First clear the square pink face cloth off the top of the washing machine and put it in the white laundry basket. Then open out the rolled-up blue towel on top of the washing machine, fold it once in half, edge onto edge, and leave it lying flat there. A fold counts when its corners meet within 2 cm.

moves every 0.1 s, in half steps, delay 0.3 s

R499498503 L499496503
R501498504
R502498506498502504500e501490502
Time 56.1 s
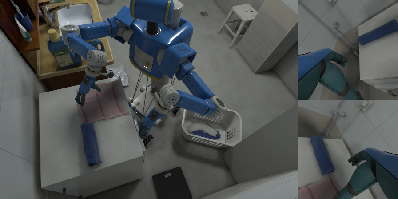C559 R434705378500600500433500426096t515488623i521606624m504606625e401676462 L510713340500600500567500574096t515512623i521394624m504394625e596709368

R501500512492504510500e501474509
R500504517490506517500e501458519
R498508526488506518500e503446525
R492514535486508519500e504436534
R485520545485510520500e506432540
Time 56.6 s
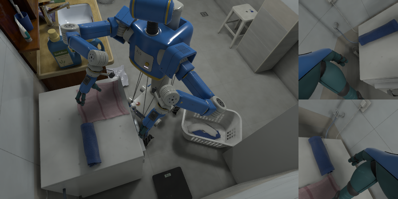C559 R434705378497600498432496427096t515488623i521606624m504606625e401674463 L509713340500600500567500574096t515512623i521394624m504394625e596708368

R477526555485510517500e507432546
R471528564488510511500e509434552
R470530569490510507500e510440554
R472528568492510503500e511450548
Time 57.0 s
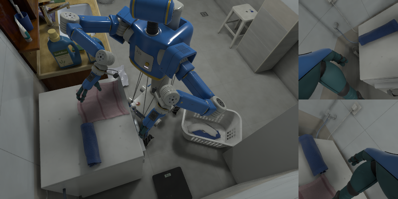C559 R432709384482598489430480432096t515488623i521606624m504606625e401661470 L510713340500600500567500574096t515512623i521394624m504394625e596708367

R476522560493510500500e511460541
R483516549496508498500e510472532
R491510533499506498500e505484518
R495504518e503492508
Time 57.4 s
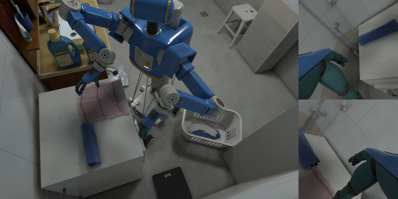C559 R425715397475595483427470439096t515488623i521606624m504606625e403649481 L510713340500600500567500574096t515512623i521394624m504394625e596708367

hold
R499498503500500500500
hold
hold
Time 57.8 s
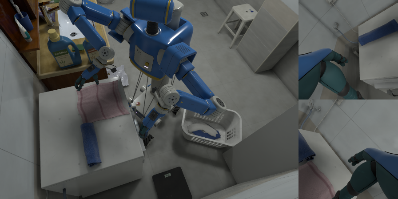C559 R423718404475595482424469443096t515488623i521606624m504606625e405644486 L510713340500600500567500574096t515512623i521394624m504394625e596708367

hold
hold
R501496504
hold
hold
R499496503
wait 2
Rt500508501i500493501m500492500 L475510527500506500500t500492501i500507501m500508500
Rt500512501i500488501m500488500 L449522550500514500500t500489501i500512501m500512500
Rt500513501i500486501m500488500 L436528562500518500500t500487501i500514501m500512500
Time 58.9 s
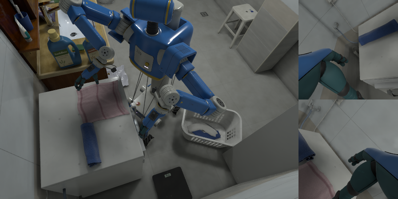C559 R423718405475595482424469443096t515488623i521606624m504606625e405644486 L510713340500600500567500574096t515512623i521394624m504394625e596708367

Rt500512500i500489500m500488500 L431530565500518500500t500488500i500511500m500512500
Rt500512500i500489500m500488500 L432532567498518501500t500488500i500511500m500512500
Rt500512500i500489500m500488500 L432530567498518501500t500488500i500511500m500512500
Rt500512500i500489500m500488500 L432530567500518500500t500488500i500511500m500512500
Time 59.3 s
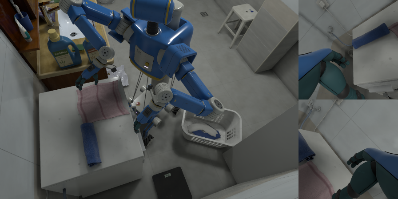C559 R423718405475595482424469443080t515499624i521594626m504595625e405644486 L501717348500600500573500569081t515501624i521406626m504405625e592709365

Rt500511500i500489500m500488500 L429530566501518502500t500497500i500501500m500501500
Rt500508500i500495500m500495500 L429532566501518502500t501488499i500507499m500504499
Rt500502500i500495500m500495500 L432532567500518500500t500497500i500504500m500505500
Rt500499500i500499500m500499500 L433530566500518500500t500497500m500505500
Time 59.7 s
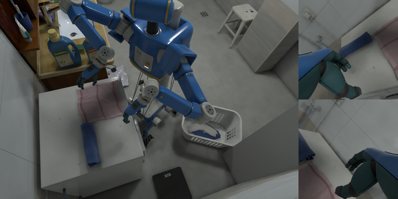C559 R423718405475595482424469443051t515513625i521580626m504581625e405644486 L487724361501600499581500559052t515487625i521420626m504420625e580712359

Rt500503499i500495499m500497499 L432530567500518500500t500497500i500503500m500501500
Rt500502500i500499500m500499500 L431530565501518502500t501486497i500510498m500503499
Rt500504499i500497499m500498499 L437528560499518503500t500501500i500500499m500501500
Rt500499500i500501500m500501500 L461518539i500497500
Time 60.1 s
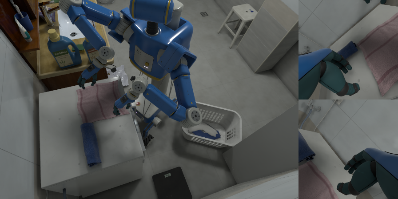C559 R423718405475595482424469443038t515520625i521573626m504573625e405644486 L472732375501600500588499548040t516480624i521425626m504425625e563718356

Rt500500501m500500501 L487506516500504500500t499508501
R502496503t500499501m500500501 Li500498501
hold
hold
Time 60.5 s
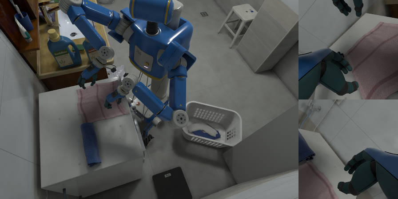C559 R422718405475595482424469443033t515523624i521570625m504571625e405644486 L459738386500600499593500537036t516477624i521428625m504426625e548723356

hold
L499496503
L501494504
hold
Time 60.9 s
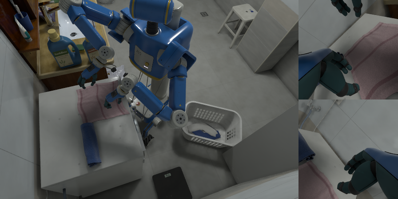C559 R423718405475595482424469443035t515522625i521571625m504572626e405644486 L459738386500600500593500537040t515481624i521426626m504426625e548723356

L501496502
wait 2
B497497496
B490487486
B483478476
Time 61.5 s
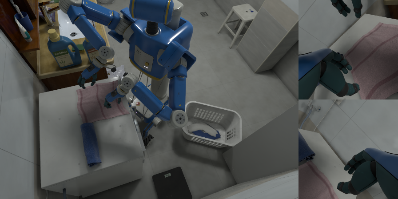C559 R423718405475595482424469443035t515522625i521571625m504572626e405644486 L459738387500600500593500537040t515481624i521426626m504426625e547723356

B481475473
B486481480
hold
hold
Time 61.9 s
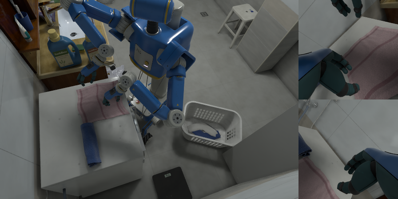C559 R420718413474595484422469446035t515522625i521571625m504572626e404644498 L456738393500600501594500533040t515481624i521426626m504426625e541723361

hold
hold
hold
R497496514497500499500
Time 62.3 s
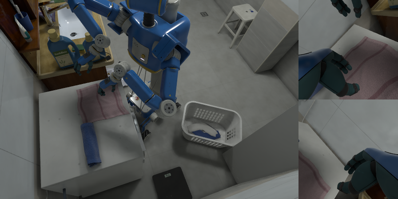C559 R413718427475595483420469449035t515522625i521571625m504572626e403644508 L448737406501600499595499530040t515481624i521426626m504426625e536723367

hold
hold
R500498500
hold
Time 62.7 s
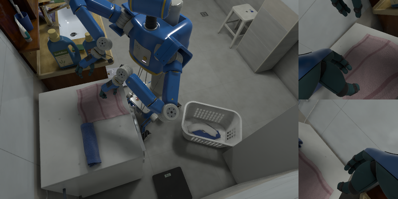C559 R416717424474595483420469449035t515522625i521571625m504572626e403644507 L451737403500600500595500530040t515481624i521426626m504426625e536723366

L503498501
L497520495
L486548487
L484562484
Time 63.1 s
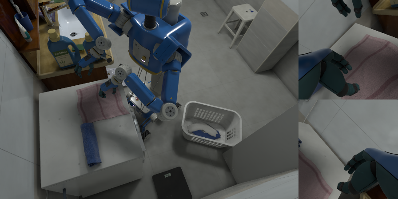C559 R415718425474595483420469449035t515522625i521571625m504572626e403644507 L450738404500600500595500530040t515481624i521426626m504426625e536723367

L485560486
L490552490501500502500
L494542495
L497534499
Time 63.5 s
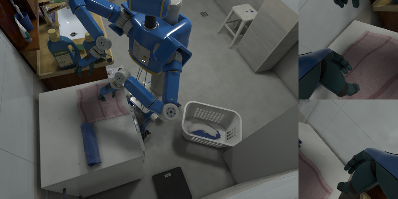C559 R415718424474595483420469449035t515522625i521571625m504572626e403644507 L448746401501600500595499530040t515481624i521426626m504426625e538727368

L500528500
L501516502
L501506502
hold
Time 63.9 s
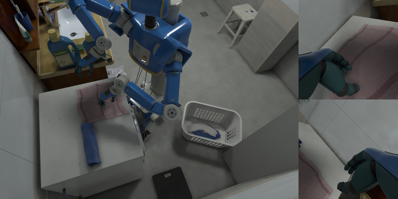C559 R415718424474595483420469449035t515522625i521571625m504572626e403644507 L446756399500600500595500530040t515481624i521426626m504426625e541732370

hold
L501506502
L501512502
L501512502
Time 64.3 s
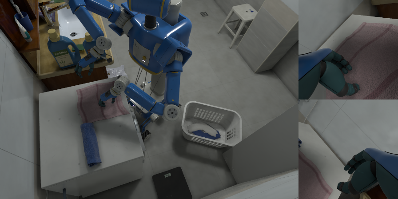C559 R415718425474595483420469449035t515522625i521571625m504572626e403644507 L446758399500600500595500530040t515481624i521426626m504426625e542733370

Li500499500
Lt500500501m500499501
hold
Lt500499501
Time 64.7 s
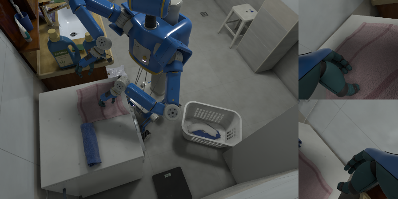C559 R415717425474595483420469449035t515522625i521571625m504572626e403644507 L446758399499600500595501530040t515481624i521426625m504426625e542733370

L501510502
L501506502
L501504502t500494500i500504500m500505500
Li500505500
Lt500493499m500505500
Lt500493499i500505500m500505500
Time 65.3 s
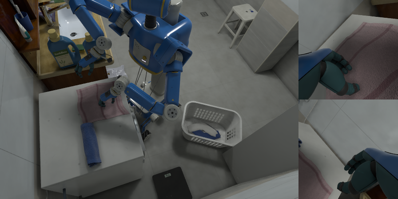C559 R415718425474595483420469449035t515522625i521571625m504572626e403644507 L446758399500600500595500530039t515481625i521426625m504426625e542733370

Li500505500m500505500
Li500505500m500505500
Lt501496500i500505500m500505500
Li500505500m500504500
